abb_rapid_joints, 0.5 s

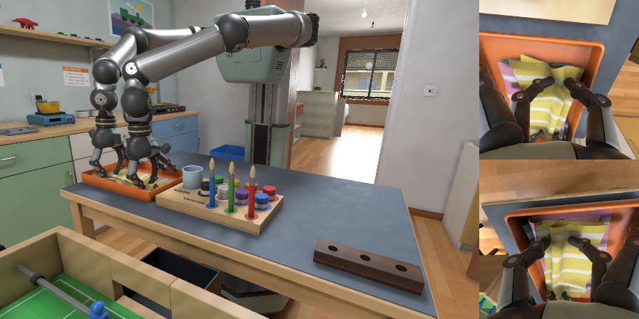R joints 86 15 -119 60 -59 8 -49, 643 -152 29, 5 1 -100, -99 -15 -5, 28, tips 0 -24 145, 23 102 129, 0 22 146, -23 102 129. L joints 84 -6 -124 42 -63 21 -26, 629 31 30, -4 0 -100, 99 17 -4, 15, tips 0 18 145, 23 -103 129, 0 -15 147, -23 -100 131. Torso joints 794. Base. Camera 1026 658 318, -77 -56 -29, -59 80 2
T_ROB_R: MoveAbsJ [85.6,14.8,-118.8,60.5,-59.0,8.2,-49.0], vmax, fine, tool0;
T_ROB_R: g_MoveTo 27.8;
T_ROB_R: Set_thumb [0.0,-23.6,144.8];
T_ROB_R: Set_index [23.0,102.4,129.2];
T_ROB_R: Set_middle [0.0,21.9,146.3];
T_ROB_R: Set_ring [-23.0,102.2,129.5];
T_ROB_L: MoveAbsJ [83.6,-5.9,-123.6,41.8,-63.1,20.8,-26.3], vmax, fine, tool0;
T_ROB_L: g_MoveTo 15.0;
T_ROB_L: Set_thumb [0.0,17.5,144.9];
T_ROB_L: Set_index [23.0,-102.8,128.9];
T_ROB_L: Set_middle [0.0,-15.2,146.8];
T_ROB_L: Set_ring [-23.0,-100.5,131.1];
Set_torso [793.5];
Set_base [0.0,0.0,0.0];

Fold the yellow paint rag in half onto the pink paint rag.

T_ROB_R: MoveAbsJ [85.6,14.8,-118.8,60.4,-59.0,8.2,-49.1], vmax, fine, tool0;
T_ROB_R: g_MoveTo 28.5;
T_ROB_R: Set_thumb [0.0,-24.1,145.2];
T_ROB_R: Set_index [23.0,102.7,129.7];
T_ROB_R: Set_middle [0.0,21.9,146.4];
T_ROB_R: Set_ring [-23.0,102.1,129.6];
T_ROB_L: MoveAbsJ [83.3,-6.7,-124.5,39.5,-63.0,22.1,-27.3], vmax, fine, tool0;
T_ROB_L: g_MoveTo 0.0;
T_ROB_L: Set_thumb [0.0,8.5,144.9];
T_ROB_L: Set_index [23.0,-103.1,128.6];
T_ROB_L: Set_middle [0.0,-4.3,147.1];
T_ROB_L: Set_ring [-23.0,-103.1,129.4];
Set_base [-0.1,0.2,0.0];
